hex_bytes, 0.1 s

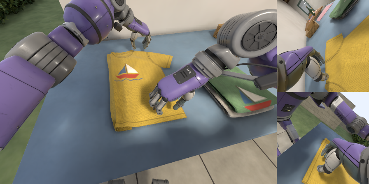R 89 278 155, 0 100 0, -98 0 -22, 36, tips 15 21 125, 21 72 125, 4 72 125, -13 73 122. L 7 278 515, -6 97 25, -97 0 -23, 36, tips 15 -21 125, 21 -73 125, 4 -72 125, -13 -73 122. Base. Head 0 52. Camera 325, 0 79 62, 100 0 0

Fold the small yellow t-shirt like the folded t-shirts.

8027FA83780E8027F2A108008008008008008008008008008008008008137FB8307FD80D8019FA800800800800800800800800800800800800800800800800800
